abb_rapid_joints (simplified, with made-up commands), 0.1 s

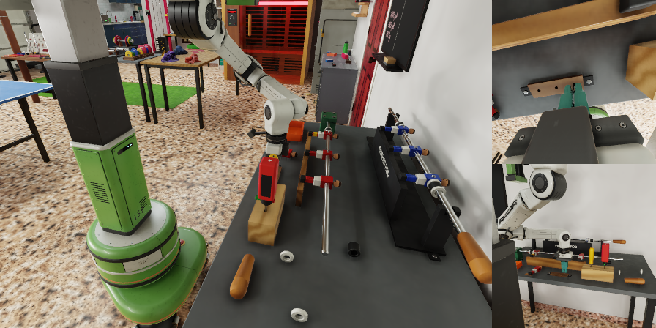R joints -82 61 122 123 -49 -83 -52, 575 30 861, 0 0 -100, 0 -100 0, 8. Torso joints 545. Base. Camera 693 -782 1366, -23 83 -50, 96 26 0
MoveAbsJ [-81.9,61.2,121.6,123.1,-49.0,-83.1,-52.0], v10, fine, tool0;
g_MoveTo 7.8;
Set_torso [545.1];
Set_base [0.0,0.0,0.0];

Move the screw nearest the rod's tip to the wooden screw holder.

MoveAbsJ [-82.0,60.7,122.4,122.3,-48.3,-82.3,-51.7], v50, fine, tool0;
g_MoveTo 5.0;
